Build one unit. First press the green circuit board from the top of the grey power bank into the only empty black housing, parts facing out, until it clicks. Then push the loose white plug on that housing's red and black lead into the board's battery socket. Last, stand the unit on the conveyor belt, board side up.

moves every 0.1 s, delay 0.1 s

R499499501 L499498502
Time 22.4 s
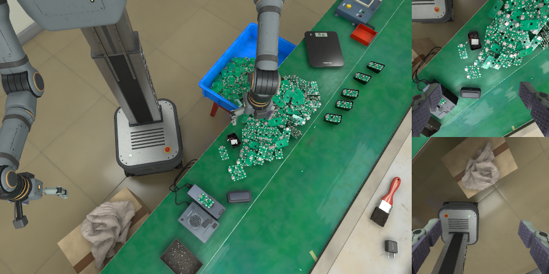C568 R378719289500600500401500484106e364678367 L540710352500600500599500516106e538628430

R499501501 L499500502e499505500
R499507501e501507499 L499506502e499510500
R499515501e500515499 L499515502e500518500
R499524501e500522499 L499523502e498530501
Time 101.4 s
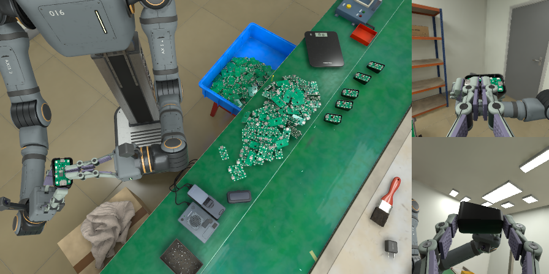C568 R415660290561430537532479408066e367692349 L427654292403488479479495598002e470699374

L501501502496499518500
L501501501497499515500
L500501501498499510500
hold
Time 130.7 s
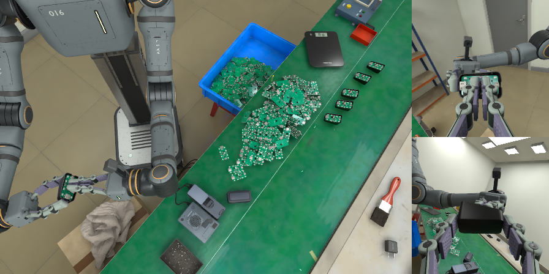C568 R408680286591476533524465409066e353692349 L419676289401513498500521598002e466693368

hold
hold
L501499502500500500510
hold
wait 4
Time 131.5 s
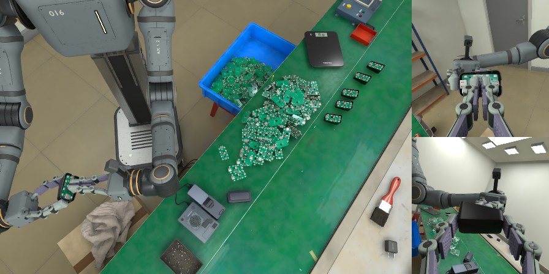C568 R408680286591476533524465409066e353692349 L419676289401513498500521598004e466693368

hold
hold
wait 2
L510503498500500499500
L518505496500499497500
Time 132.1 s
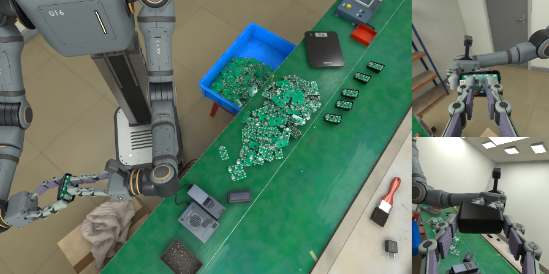C568 R408680286591476533524465409066e352692349 L419676289401513498500521598016e466693368

L518505496
L511502498
hold
hold
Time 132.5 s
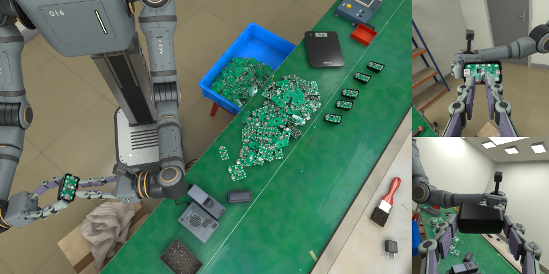C568 R408680286591476533524465409066e352692349 L424678287401516497500521598016e469692367

hold
hold
L500498503501499503500
L499498504503497508500
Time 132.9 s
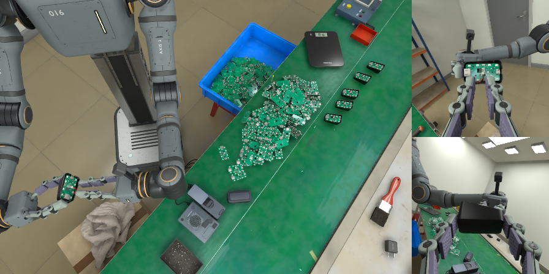C568 R408680286591476533523465409066e352692349 L424678287401516497500521598016e470692367

L497497505505494513500
L495497506506492516500
L493496506506492516500
L492497506505493514500
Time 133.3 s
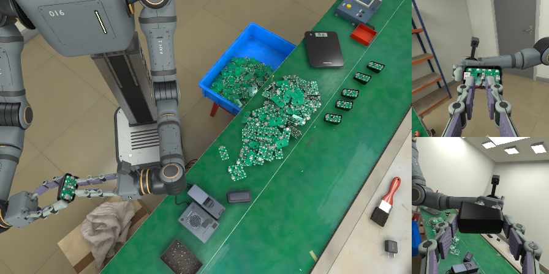C568 R408680286591476533524465409066e352692349 L423677289400503491491515598016e469696371

L491498504503495510500
L490500502
hold
hold
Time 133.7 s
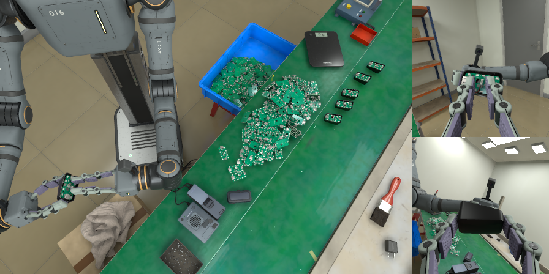C568 R408680286591476533524465409066e352692349 L420677289401492485484510598016e466701376

L499499501
hold
hold
L500499501500500500484
hold
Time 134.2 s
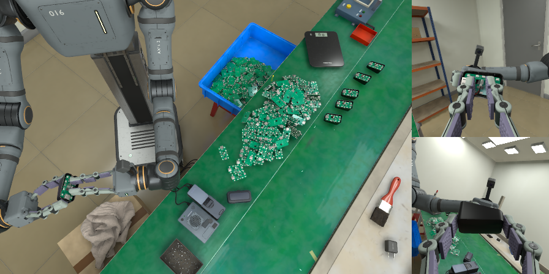C568 R408680286591476533524465409066e352692349 L419677289401492485484510598016e465701376

hold
hold
hold
hold
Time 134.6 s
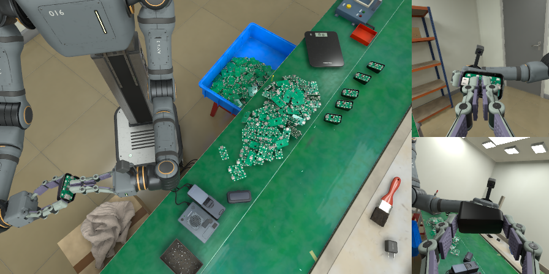C568 R408680286591476533524465409066e352692349 L419677289401492485484510598003e465701376

hold
hold
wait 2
L501498502498503495500
L501497502496506490500
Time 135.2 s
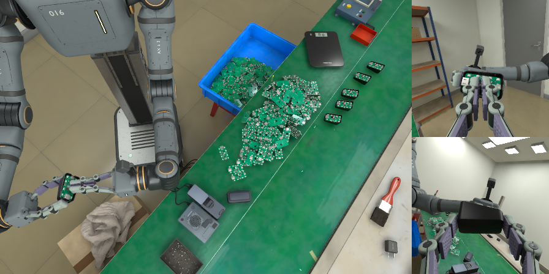C568 R408680286591476533524465409066e352692349 L419677289401492485484510598002e465701376

L501495502495507486500
L500495503495507484500
L499494503496505483500
L499493503497504484500
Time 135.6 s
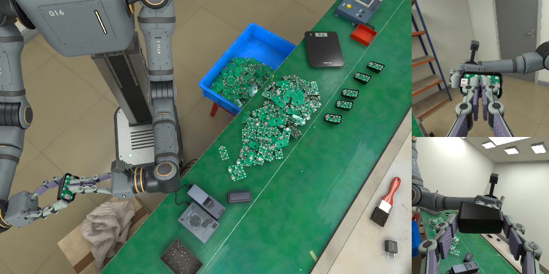C568 R408680286591476533524465409066e353692349 L419676289400504492492516598002e466697372

L499493503498503485500
L499494503498502487500
L499495503499501491500
hold
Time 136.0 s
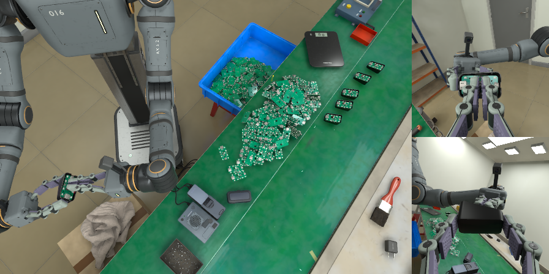C568 R408680286591476533524465410066e353692349 L419675289402522495499520598002e465693367

hold
hold
hold
L500497502500500499500
R500500501501500502500 L499496502501500497500
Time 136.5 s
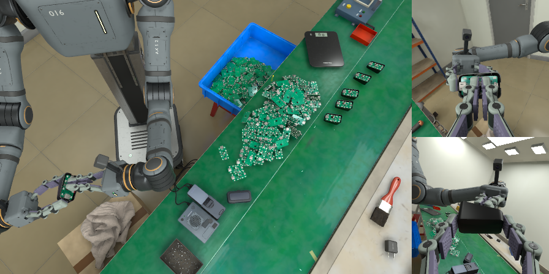C568 R408680286591476533524464410066e353692349 L418675290404526495500520598002e464692367

R500500501502500503500 L499496502502499497500
R500500501503500504500 L500496502503499497500
R501500501504501505500 L500497501504499498500
R501500500505501506500 L500497500505499498500
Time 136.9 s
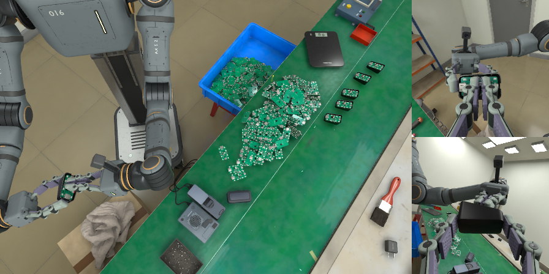C568 R408680286591477533525467409066e353692349 L418674290405530495500518598002e463692366

R501500500505501507500 L500498500506499498500
R501500500506500507500 L501498500506498498500
R501500500507500508500 L501498500507499499500
R501500500507500508500 L501498500507499499500
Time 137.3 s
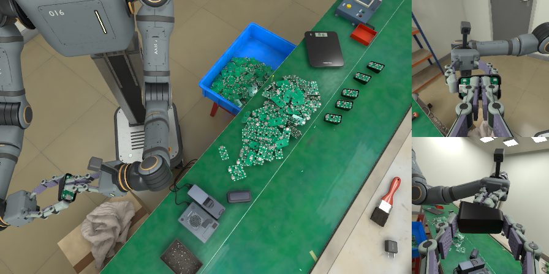C568 R408680286593480532526473407066e352693350 L418674289406532495499512599002e463690365

R501500500507500508500 L501499500507499499500
R501500500507500508500 L501499500507499499500
R501500500507501508500 L500499500507500499500
R501500500506501507500 L500499500506500498500
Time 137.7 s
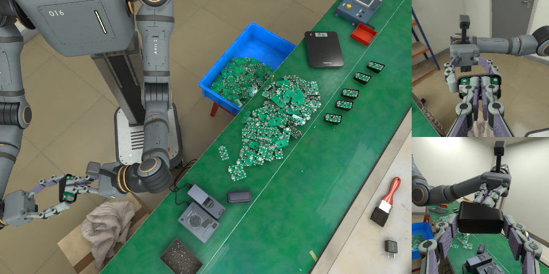C568 R408680286594485531529483406066e351693349 L418674288406534497498504600002e463689364

R502500501506501506500 L499499500505500497500
R502500501505500505500 L498499500504500496500
R502500501503500504500 L498498501503500495500
R502500501502500503500 L497498501503500495500
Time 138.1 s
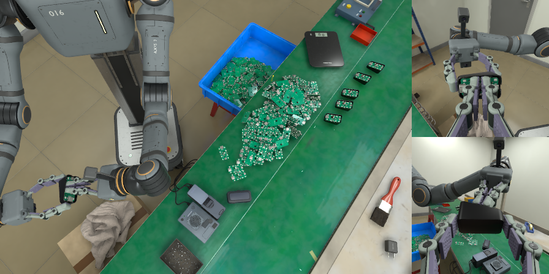C568 R408680285595489530529492405066e351693350 L418674288407538499498498600002e463687362

L498498501502500496500
hold
R503500501500501502500
hold
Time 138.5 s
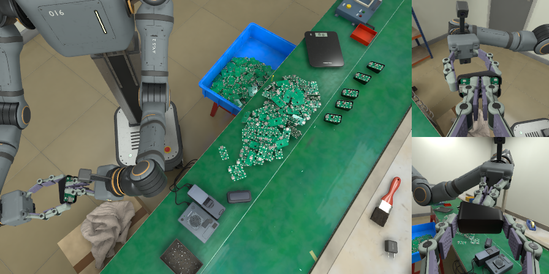C568 R408680285595490530530494405066e351692349 L418674287410543500498495600002e462685361

hold
L498498502
hold
R504499502 L496499502
R505499502 L495500502
R506498502 L494501502
R507498502
hold
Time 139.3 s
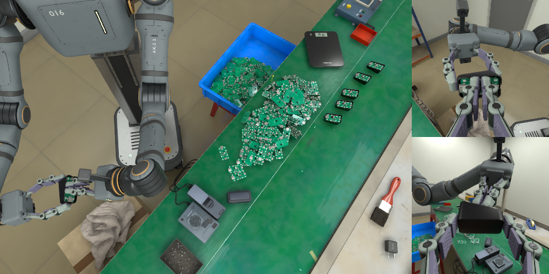C568 R408680285595491530530494405066e351692349 L418674287410543500498495600002e462685361

hold
R508497502 L493501502
R509497502 L492501502
R510496502 L491502502
R511496502 L490502502
hold
R512495502 L490502502
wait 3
R512495502 L489503502
R513495502 L488503502
R514494502 L487503502
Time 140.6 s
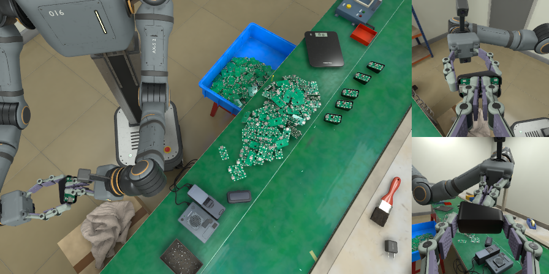C568 R408680285595492531530494405066e351692349 L418674287410544500497495600002e462685361

R515494502 L486504502
hold
hold
hold
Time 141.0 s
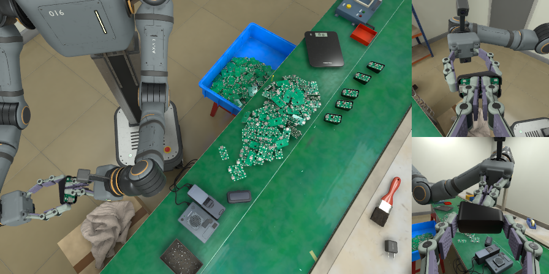C568 R408680285595492531530494405066e351692349 L418675287410544500497495600002e462685361

R513494502 L489503503
R511495502 L491502503
R508496502 L492502503
R505497502 L493501503500501502510
R504498502 L495501502500501502507
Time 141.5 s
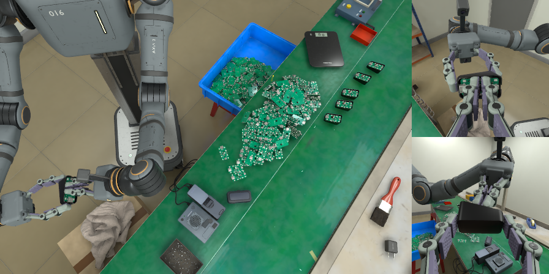C568 R408680285595492531530494405066e351692349 L418674287410544499497495600002e462685361

R503499502 L498500502
R503499502
L499500502500501500497
hold
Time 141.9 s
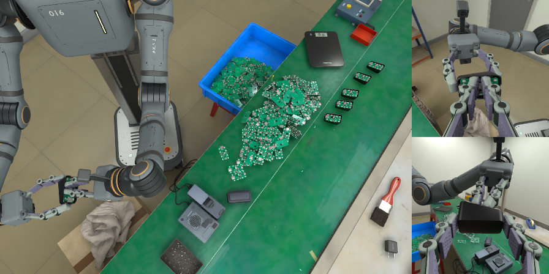C568 R408680285595492530529494405066e351692349 L417675287410543500498495600011e462685361

hold
hold
hold
hold
R501500501499500500500 L500500500499500501500
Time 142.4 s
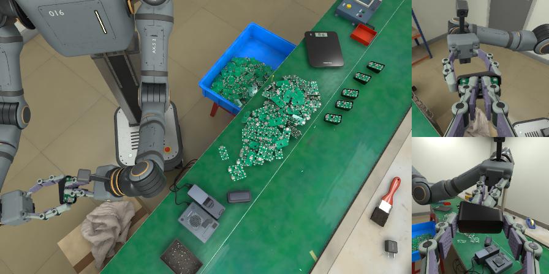C568 R408680285595492530529494405066e351692350 L418675287410543501498495600009e462685361

R498502499 L503500499498500501500
R495504498498500501500 L506501498498499501503
R493506497497500501500 L508502498499499500540
R495509496494500502500 L508507497503499499540
